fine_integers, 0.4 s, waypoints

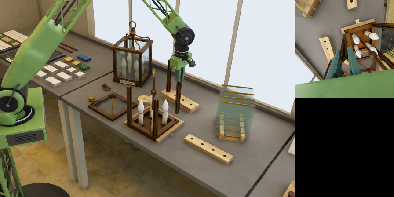R 833 -55 256, 1 0 -100, -86 -51 -1, 18. Base. Camera 258 -1290 1029, 27 80 -54, 95 -31 2
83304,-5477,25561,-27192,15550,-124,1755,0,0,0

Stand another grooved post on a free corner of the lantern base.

82494,-6687,23961,-27233,15530,-112,1265,-16,11,2
